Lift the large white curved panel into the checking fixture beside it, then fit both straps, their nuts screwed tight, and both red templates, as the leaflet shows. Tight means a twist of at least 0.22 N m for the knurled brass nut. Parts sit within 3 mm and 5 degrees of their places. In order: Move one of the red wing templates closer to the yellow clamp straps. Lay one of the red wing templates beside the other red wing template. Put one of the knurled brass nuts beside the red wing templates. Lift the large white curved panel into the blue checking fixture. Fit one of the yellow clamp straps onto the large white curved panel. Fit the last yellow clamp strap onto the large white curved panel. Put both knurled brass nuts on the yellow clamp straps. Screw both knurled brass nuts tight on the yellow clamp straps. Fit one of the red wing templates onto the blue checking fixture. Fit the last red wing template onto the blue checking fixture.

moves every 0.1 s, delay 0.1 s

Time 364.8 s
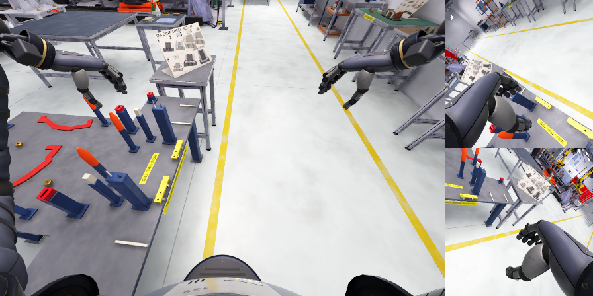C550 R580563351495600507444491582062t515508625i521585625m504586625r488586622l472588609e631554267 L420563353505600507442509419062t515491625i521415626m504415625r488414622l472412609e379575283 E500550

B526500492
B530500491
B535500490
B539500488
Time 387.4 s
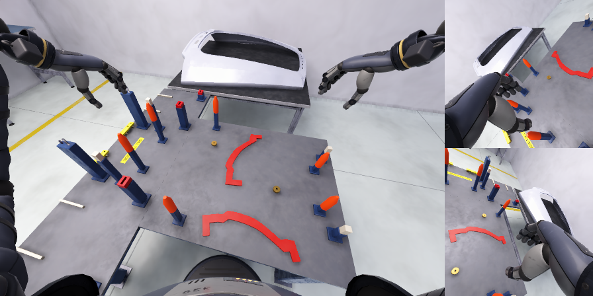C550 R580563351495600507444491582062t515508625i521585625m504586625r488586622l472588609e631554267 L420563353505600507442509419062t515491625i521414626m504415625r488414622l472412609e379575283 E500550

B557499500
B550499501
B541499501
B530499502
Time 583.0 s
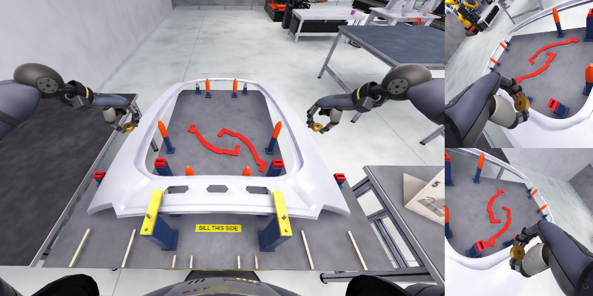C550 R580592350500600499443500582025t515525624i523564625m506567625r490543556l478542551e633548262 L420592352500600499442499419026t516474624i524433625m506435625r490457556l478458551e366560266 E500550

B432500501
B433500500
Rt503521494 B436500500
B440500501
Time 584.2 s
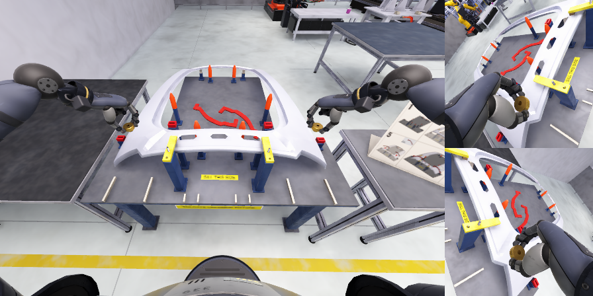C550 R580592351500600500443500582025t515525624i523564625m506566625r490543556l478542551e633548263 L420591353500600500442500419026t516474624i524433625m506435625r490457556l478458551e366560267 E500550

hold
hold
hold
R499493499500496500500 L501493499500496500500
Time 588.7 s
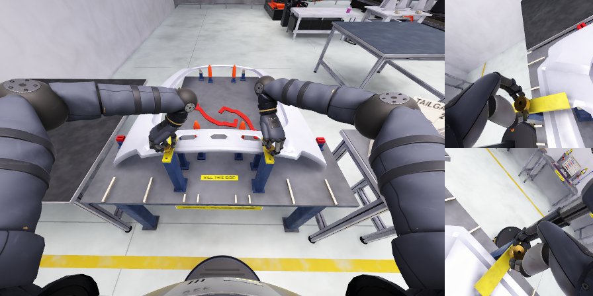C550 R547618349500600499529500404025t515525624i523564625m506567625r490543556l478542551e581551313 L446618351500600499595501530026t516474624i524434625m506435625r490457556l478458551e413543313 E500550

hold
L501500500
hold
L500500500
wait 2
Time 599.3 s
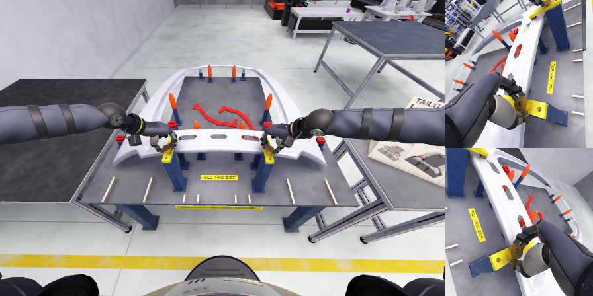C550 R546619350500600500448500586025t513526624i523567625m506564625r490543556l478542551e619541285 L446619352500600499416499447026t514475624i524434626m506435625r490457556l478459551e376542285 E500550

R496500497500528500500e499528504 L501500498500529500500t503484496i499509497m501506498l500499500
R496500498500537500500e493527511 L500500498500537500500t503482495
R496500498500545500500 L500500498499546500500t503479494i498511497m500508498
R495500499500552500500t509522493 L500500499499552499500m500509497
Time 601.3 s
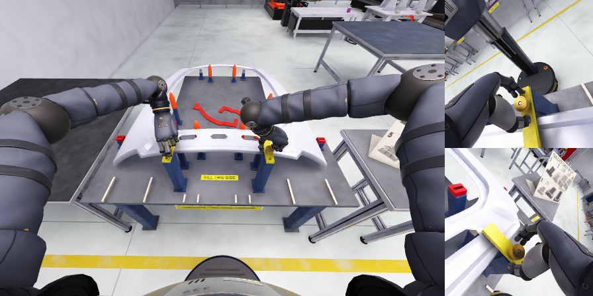C550 R545619350500600500590500544049t515516624i524578625m506580625r490542560l479540555e588535308 L446619351499600499455500589049t516485624i524421626m506422625r490458560l478460554e404552309 E500550

R500500498500441501500r500500502 L499500499500441500500r500500504
R500500499500441500500m500498500r500500502l500500502e547503472 L500499500501440500500r500500502l500500502e452495465
R501500500501442500500l500500502 L500499500501440500500r500500502
R501500500501446501500r500500502 L501499499501445500500
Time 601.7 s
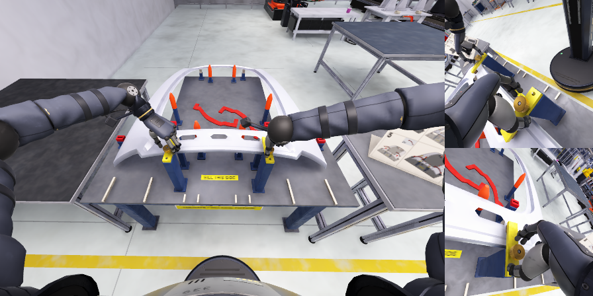C550 R545620349500600499522501598049t515515624i524579626m506579625r490541564l479539558e607535297 L446620352499600499402499521050t515486624i524421626m506422625r490459564l478460557e385551296 E500550

R501500499500450501500r500500502e528496473 L500500499501450499500r500501501l500500502e473486470
R501499500500457501500 L500499500501456499500r500501501
R501499501501469501500r500499501 L500499500501468499500r500501501
R501500502501479501500r500499501e500489496 L500500500501478500500l501501501
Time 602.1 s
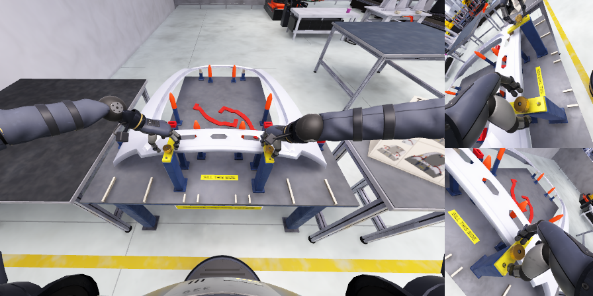C550 R545619349500600500460500592049t515515624i524579626m506579625r490541565l479539559e615532289 L446619352500600499409499459050t515486624i524421626m506422625r490460565l478460559e377545286 E500550

R501501501500482501500 L500501500500482500500r500500501
R500500501499483500500 L500500500500483500500
R500500500500483500500e491486503 L500500499500483500500e502484499
R500499501500483500500e498496501 L500499499500482500500e502487500
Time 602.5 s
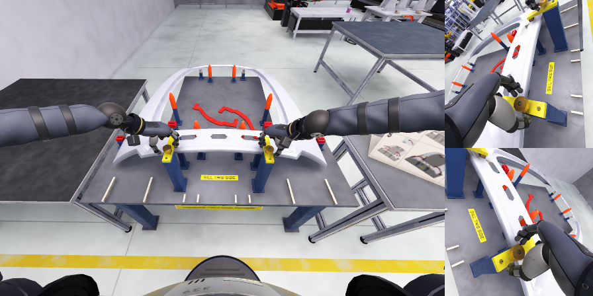C550 R545619349500600499437500577049t515515624i524579626m506579625r490540566l479539559e612525289 L446619351500600499423499436050t515486624i524421626m506422625r490460566l479461560e377539285 E500550

R501499501500482500500e509514497 L500499499500481500500e499497498
R501500500500480500500 L501500500500480500500e497505497
R501501499500479500500e517538494 L501501500500480500500e498513498
R500500500500479501500 L500500501500479500500e496517498
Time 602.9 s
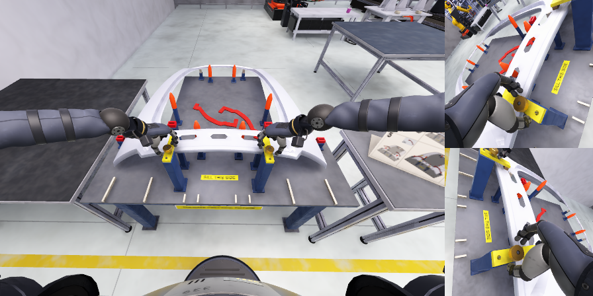C550 R545619349500600499417500556049t515515624i524579626m506579625r490540566l479539559e616535288 L446619351500600499445499417050t515486624i524421626m506422625r490460566l479461560e375541284 E500550

R501500500500479501500e507530499 L500500500500479500500e498518499
R500500500501477500500 L499500500500477501500
R500501499500468500500 L499500500500468501500
R500500500500458500500 L501499501500459500500
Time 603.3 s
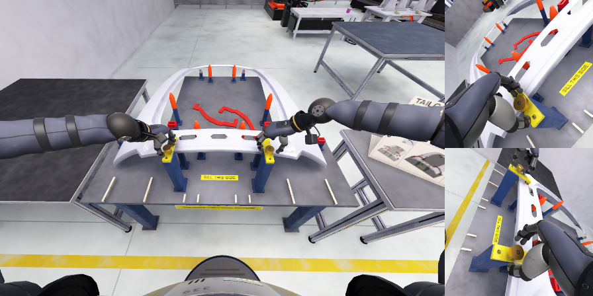C550 R546619349500600499402500521049t515515624i524579626m506579625r490540566l479539559e617547289 L446619351500600499481499402050t515486624i524421626m506422625r490460566l479461560e376546285 E500550

R500500501500451500500e475514526 L501500501500451500500
R500500501501445500500 L501501501500445501500
R499500501500442500500e457507534 L501501500500442501500e539505539
R499501500500441500500 L500501500499441501500
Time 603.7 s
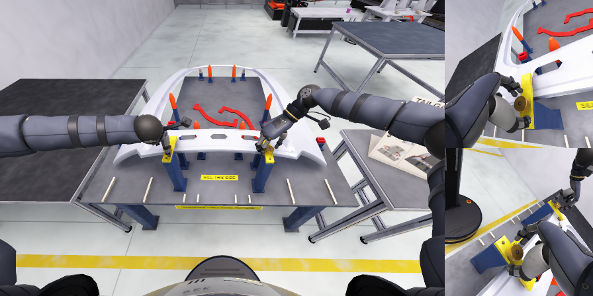C550 R545619349499600500417499445049t515515624i524579626m506579625r490540566l479539559e603552301 L446619352501600500556499417050t515486624i524421626m506422625r490460566l479461560e388550298 E500550

R499500500501441500500e452500529 L500500500499441501500e541508531
R500500500501441499500 L501501498499441501500e542498528
R500499500501441498500t500503500i500498499m500499500 L501500498499441501500t500497500i500502500m500501500
R501500500501440498500t501510499i499494499m500496499r500500498l500500499 L500499499499441501500t500490499i500505499m500504499r500500498l500499498
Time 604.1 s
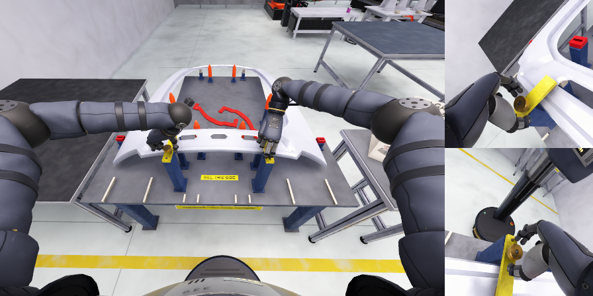C550 R545620349498600500490500401048t515515624i524578626m506579625r490540566l479539559e585552311 L446620352500600501600500492049t516485624i524421626m506422625r490460566l479461560e405552310 E500550

R501500501501455498500t500505500i500495500m500495500r499500500l500500501e478493508 L500500499498455501500t499495500i500505500m500504500r499500500l500500499e535464514
Rt500503500i500496500r500500501 Lt499496500i500505500m500504500
Rt500502501i500496501m500496501r500500501l500500501 L499495501501495500500t500498501i500504500m500504501r500500501l500500501
Ri500495500m500496500 Li500505500m500504501
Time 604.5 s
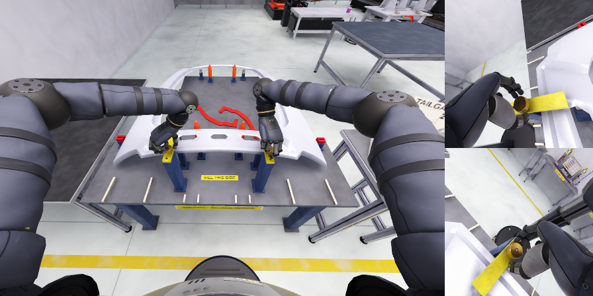C550 R545619349499600500529500404037t515521624i524572625m506573625r490540566l478539560e580550313 L446619351500600499595500531037t515479624i524427625m506427625r490460566l479461559e414543313 E500550

Rt500503500i500495500m500495500 Lt500497500i500505500m500504500
Rt500504500i500494500m500495500 Lt500495500i500505500m500505500
Rt500504500i500495500m500495500 Lt500495500i500499500m500505500
Rt500504500i500499500m500495500 Lt500501500i500498500m500505500
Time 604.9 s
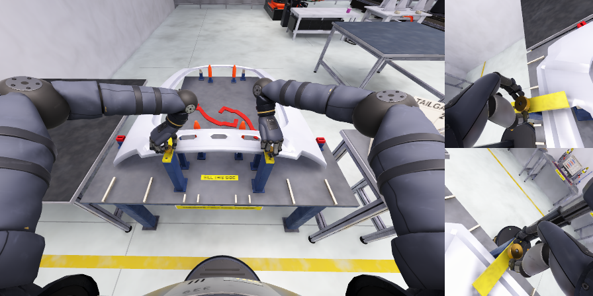C550 R545619349500600500529500404029t516525624i524569626m506568625r490540566l478539560e580550313 L446619351500600499595500530029t515476625i524431626m506432626r490460566l479461560e414542313 E500550

R500500500500504500500t499499500i500500499m500498500 L500500500500504500500t500495499i500503499m500502499
R500501500500525500500t500509498i499493498m500497499r500500499l501500499 L500501500500525500500t501487496i499509498m500506497r500500498l500500498
R500501500500547500500t501517495i499489497m500494497r500500497l501500497e521507493 L500501500500547500500t501486496r500500497l501500497e493495497
R501500500500557500500t502518495i498488498m500493497 L500500500500556500500t500488497i499505499e475483486
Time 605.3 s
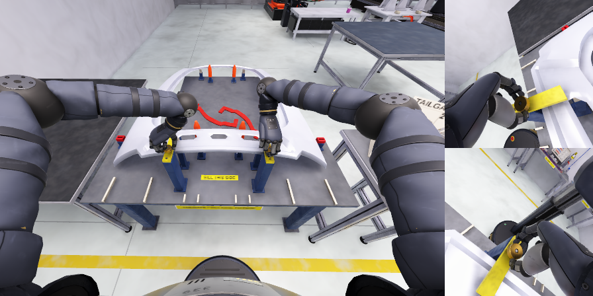C550 R545619349500600500493500400026t514526624i524567625m506566625r490540565l479539559e584552312 L446619351500600499600500494027t515475624i524433625m506433625r490460564l479461558e410540311 E500550

R501500500500559500500t504520495m500492497r500500497l501500497 L500499500500558499500t500486497i499506499m500506498r500500497l501499497
R501500499499559501500t505522494i498488497m500491497r500500497l501500497e545501477 L500500500500558499500t501484496i499507498m500507497r500500497e464487477
R501500499500559501500t506523493i498487496m499491496 L500500499500558499500t501482495i499509498m500508497l500500498e459497472
R501500499500559500500i498488496r500500497l500500498 L500500499500559499500t502480494i499510498m500509497r500500497l500500498
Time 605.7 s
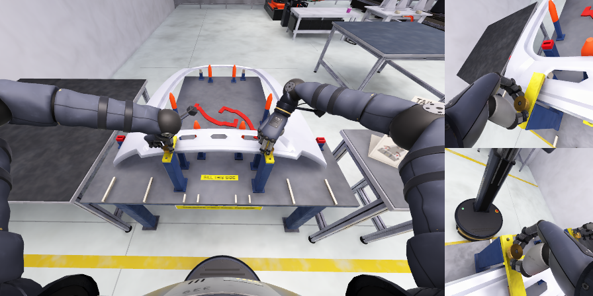C550 R545619350500600500419500442025t513526624i524566626m506565625r490540561l479539555e602552302 L446620351500600499559499419027t515474624i523433625m506433625r490460561l479460555e395535302 E500550

R500500498500558500500r500500497l500500498e543493466 L500500499500558499500t502478493m500510496l500500498
R500500498500553501500 L500499499501553499500i499510497r500499497l500499498
R500500498500548501500m500493497r500501498l500501498 L501500499500547499500i499511497l500499498
R499500498500542501500e516479481 L501500500500541499500r500499498l500499498
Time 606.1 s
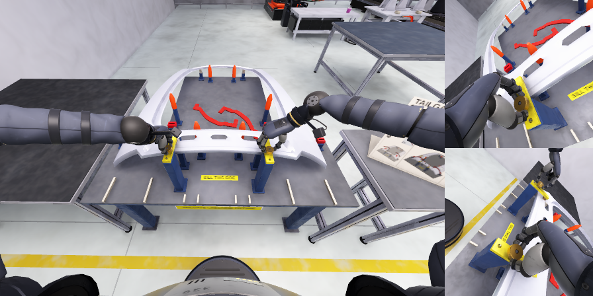C550 R546620350501600499402501518025t514526624i523566625m505564624r490540558l479540553e616549290 L446620351499600499483499401026t515474624i524433625m506433625r490459558l478459553e380536288 E500550

R499500497501532501500 L501500500500532499500
R499500497500525501500r500501499l500501499 L501500499500525499500
R498500498500523500500 L501500499500522499500i498510497r499499499l500499499
R498500497500523500500 L500500500500522500500
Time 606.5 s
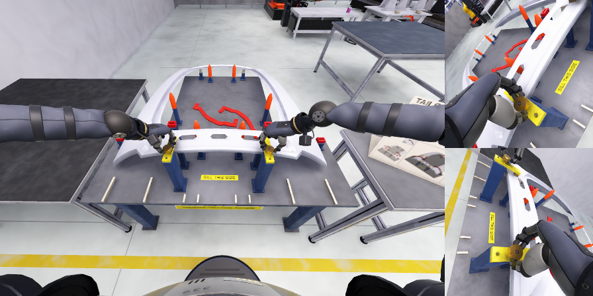C550 R546619350500600499418500557025t513526624i523566625m505565624r490541557l478541552e618539286 L446619351500600499444499417026t514474624i524434625m506433625r490459557l478459551e379532286 E500550

R498500497500522500500t507523493r499501499l500501499e499491499 L500500500500523500500e498508500
R498500497500523500500e504507497 L501500500500524500500e491526497
R497500497500525500500e506517497 L500500500500524500500e491532497
R497500498500525500500e504522499 L500500499499525500500
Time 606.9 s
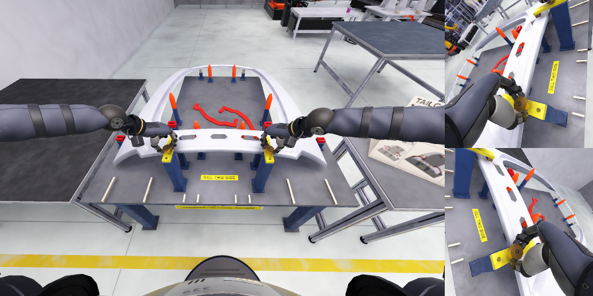C550 R546620349500600499443500582025t513526624i523566625m505565624r490542556l478542551e619540285 L446620351499600500419499442026t515475624i523434625m506433624r490458556l478458551e377540285 E500550

R497500498500525500500e502524501 L500499499499525499500
R497500498500530500500t508523493r500501499 L500500499500531499500
R497500498500540500500 L500500499500540499500
R496500498500547500500 L500500499500548500500e522515527
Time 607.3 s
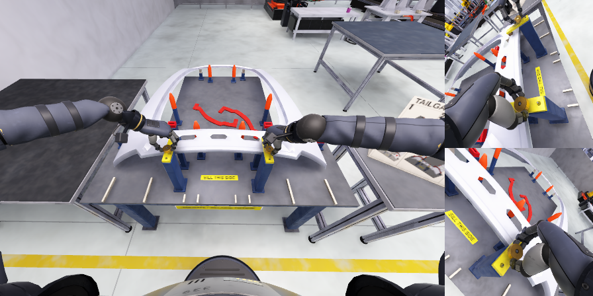C550 R546620350499600499488501599025t514526624i523567625m505565624r490543556l478542551e618548288 L446620352500600499401500485026t515474624i523434625m506433624r490458556l478458551e379548289 E500550

R496500499500553500500 L500500500500554500500
R496500500500557499500 L501500500499558500500e540508537
R496500500500558499500 L501500500499559500500
R496500500500558499500e455510531 L501500500499559500500e547503532
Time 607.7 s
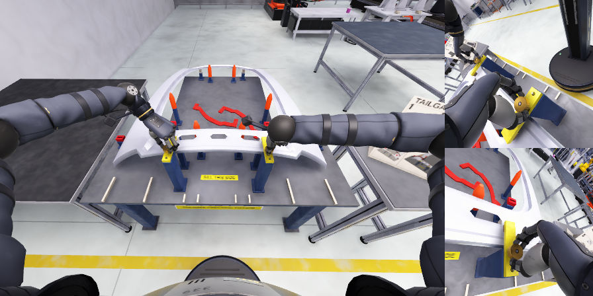C550 R546619349499600500565501576025t514526624i523567625m505565624r490543556l478542551e604552301 L446619352500600500423500564026t516475624i523434625m506434624r490458556l478458551e395552304 E500550

R496501501499559499500e454494528 L501500499499559500500
R497501501499559499500 L501500499500559501500m499508498r500499500
R497500501499559499500e454469519 L500500500500559501500e535495517
R498500501500553500500t506516496i499490498m500494499e460460514 L501500500499554501500t500484496i499506498m500505498
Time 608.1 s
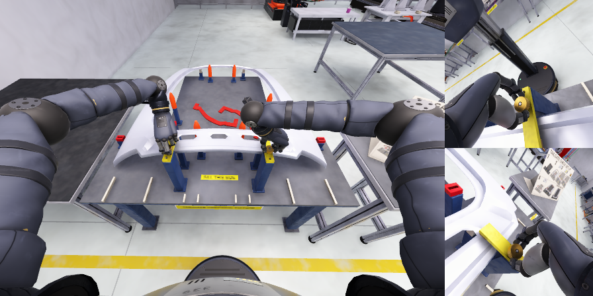C550 R545619349499600499600501498025t516527624i523568626m505566624r490543556l478542551e585547311 L446619352501600500500500600026t517475624i523434625m506434625r490457556l478458551e411551313 E500550

R499500502501534499500t500504499i500496499m500498499 L500500500499535501500t500495499i500502499m501502499
R499500502500514500500t498498500i500499500m500501500e492496502 L500500500500515501500t499501500i500499500m501499500r500501500
R500500502500502501500t499497500i500501499m500502499 L500500500500502502500t499502500i500498500m500498500
R500500502500492500500t500496500i499502500m500503500 L500500500500492501500t499503500i500497500m500497500
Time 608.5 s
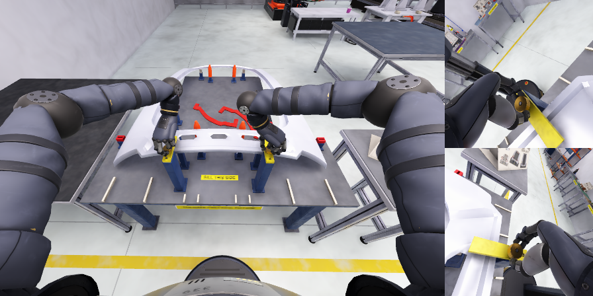C550 R545620349499600500595501468029t514525624i524569626m505568625r490543556l478542551e579542313 L446620352500600499531501595030t518477624i524432625m507433625r490458556l478458551e415550314 E500550

R500500501500471500500t500495500i499504500m500504500r500500501 L499500500501471501500t499504500i500496500m500495500l500500501
R499500500500451500500t501490500i500509500m500511500r500499502l500499501 L498500500501451501500t499509500i500490500m500490500r500501502l500501501e478505491
R499499499501442500500m501509501r500498506l501498505 L499500499500442500500t499507500r500501506l500501504
R500499499501441500500r500499504l501497505e531483484 L499499499500441500500t499504500r500501505l501502506e463502480
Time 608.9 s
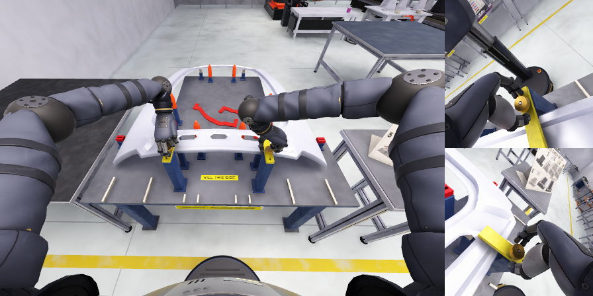C550 R545620349499600500595501530046t515516624i523577626m505577625r490542558l478541552e586538310 L446620351500600500469500595046t516485624i524423625m507424625r490459558l478459552e407552310 E500550

R501499499500442500500t500498500r500499506l501498506 L499499499500441500500l501501503
R500500499500442500500r500499505 L500499500500440500500t499500500r500500502l500500502e453496468
R500500499500441501500l500500503e549503469 L500500500500440500500r500500502l500500502
R501500499500442501500r500500502 L499499500501442500500r500500502
